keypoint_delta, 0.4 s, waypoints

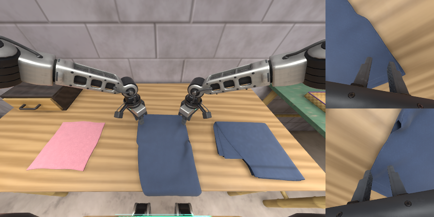R 121 460 329, -5 100 -1, -71 -4 -70, 31. L -121 458 330, 5 100 -1, -71 4 70, 31. Base. Head 0 48. Camera 1335, 0 74 67, 100 0 0

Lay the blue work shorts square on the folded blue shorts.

R510499435511502482477499522 L500500436491501481524497520
